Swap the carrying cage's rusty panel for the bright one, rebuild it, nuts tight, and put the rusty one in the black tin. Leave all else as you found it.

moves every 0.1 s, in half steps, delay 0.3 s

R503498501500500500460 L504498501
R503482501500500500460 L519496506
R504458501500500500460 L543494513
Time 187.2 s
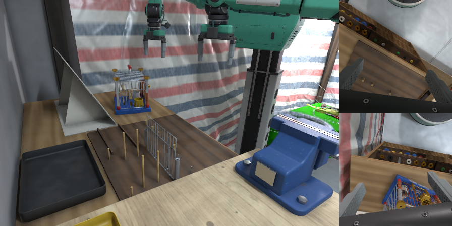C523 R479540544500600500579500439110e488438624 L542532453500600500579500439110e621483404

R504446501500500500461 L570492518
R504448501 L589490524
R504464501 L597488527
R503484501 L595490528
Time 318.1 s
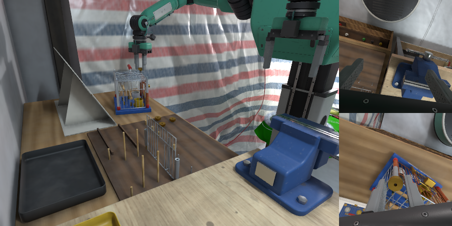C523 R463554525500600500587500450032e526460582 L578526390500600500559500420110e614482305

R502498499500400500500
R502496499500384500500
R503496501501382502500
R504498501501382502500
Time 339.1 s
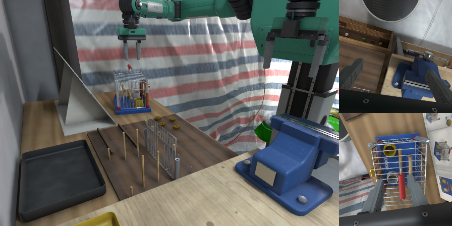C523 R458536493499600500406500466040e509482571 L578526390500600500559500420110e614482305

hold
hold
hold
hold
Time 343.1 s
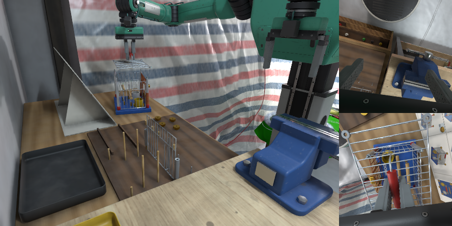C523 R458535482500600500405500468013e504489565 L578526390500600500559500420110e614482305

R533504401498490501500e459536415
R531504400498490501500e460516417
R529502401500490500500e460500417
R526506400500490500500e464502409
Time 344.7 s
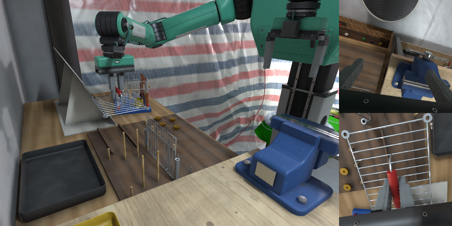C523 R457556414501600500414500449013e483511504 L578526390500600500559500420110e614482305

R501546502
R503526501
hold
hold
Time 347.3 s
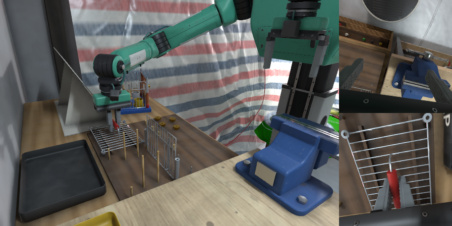C523 R454584414501600500414501449013e487520501 L578526390500600500559500420110e614482305

hold
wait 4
R501470502
R501440502
R503422508500496500500
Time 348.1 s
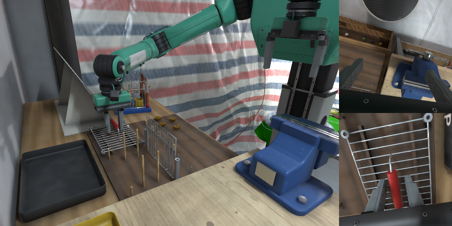C523 R454584414501600500414501449032e487521501 L578526390500600500559500420110e614482305

R508420516500492500500
R511424538500486500500
R515434560500476500508
R519446578500468500500
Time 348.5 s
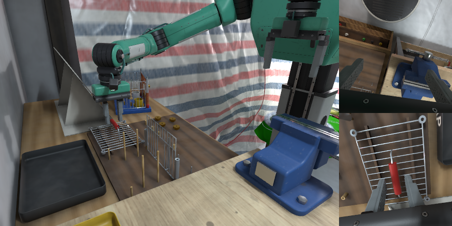C523 R454574414501600500414501448032e486517502 L578526390500600500559500420110e614482305

R523456589500464500500
R525468595500462500500
R525476595501460497500
R526478597501460497500
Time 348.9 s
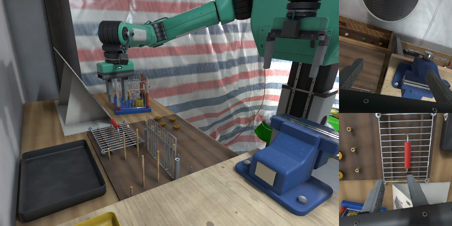C523 R457559426500600500424500435040e484510516 L578526390500600500559500420110e614482305

R526478599500460500500
R526478597500460500500
R526478599502460499500
R526478597502460499500
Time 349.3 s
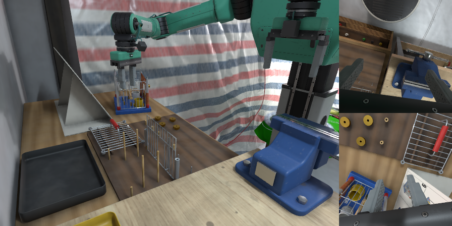C523 R462553447500600500447500415040e489503537 L578526390500600500559500420110e614482305

R526478597499460498500
R526478597499460498500
R525478595500460500500
R526480597500460500500
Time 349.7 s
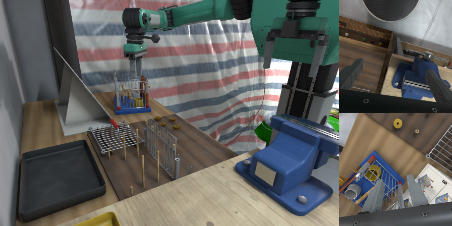C523 R467549468500600500475500403040e498493557 L578526390500600500559500420110e614482305

R526488593500462500500
R523502583502466499500
R518514564502472499500
R511526538500484500500
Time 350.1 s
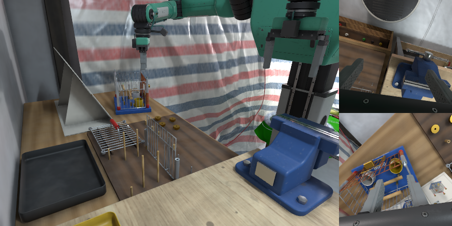C523 R472545490500600499505499400040e512478574 L578526390500600500559500420110e614482305

R507530519500492500500
R505520507
hold
hold
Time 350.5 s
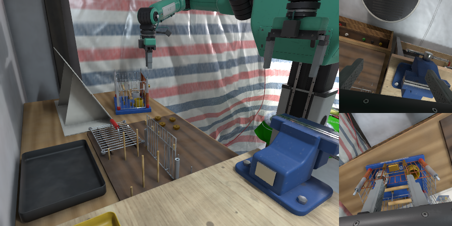C523 R476548504500600499526499403040e522468581 L578526390500600500559500420110e614482305

hold
hold
R502520499
R500542500
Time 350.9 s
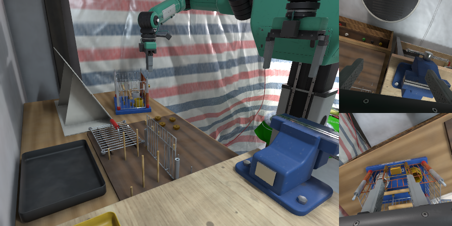C523 R476551505500600500527500404040e522468581 L578526390500600500559500420110e614482305

R500552500
R502552499501500502500
R502554499
R502552499
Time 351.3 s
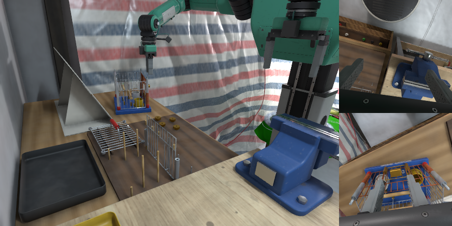C523 R476555505500600500527500404040e521469580 L578526390500600500559500420110e614482305

R502548499
R502540499
R502522499
R502504499
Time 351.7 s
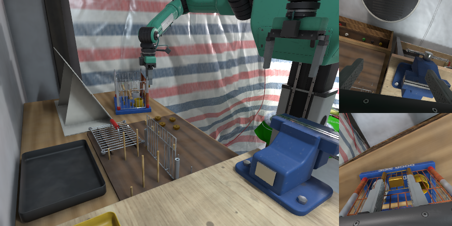C523 R475568505500600500527500404040e517473578 L578526390500600500559500420110e614482305

hold
hold
hold
R502498499501500502475
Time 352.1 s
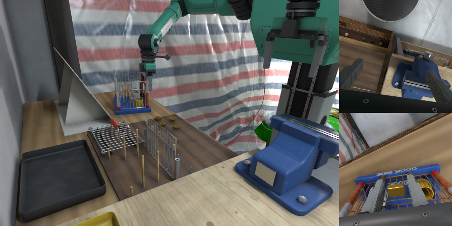C523 R475574505500600500527500404040e516475577 L578526390500600500559500420110e614482305

hold
hold
hold
hold
hold
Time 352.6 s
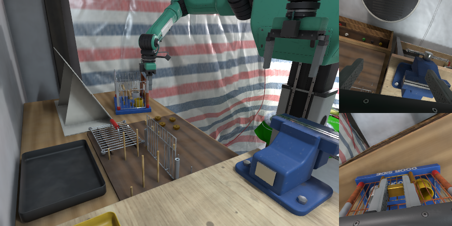C523 R475573505499600501527501404025e516475577 L578526390500600500559500420110e614482305

R503468501
R503438501
R504414499
R506402498
R504396499
R503394501
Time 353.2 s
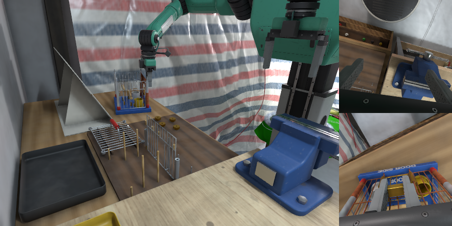C523 R475567505499600500527501404025e518473578 L578526390500600500559500420110e614482305

R503402501
R503412497e512502509
R504430488e498512501
R508450474
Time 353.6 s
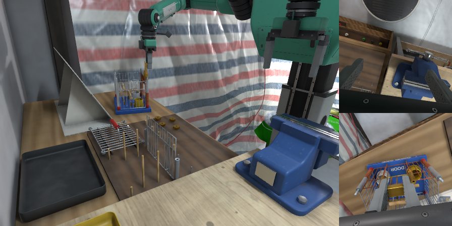C523 R475545505499600500527501404025e523466581 L578526390500600500559500420110e614482305

R513472447500496500500
R518486419500494500500
R522498405502494499500
R522502399500494500500
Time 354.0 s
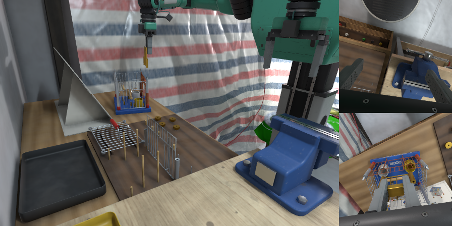C523 R476530502499600500527500404025e524467582 L578526390500600500559500420110e614482305

R522504399500494500500
R524506400500494500500
R524506400498494501500
R524506398498494501500
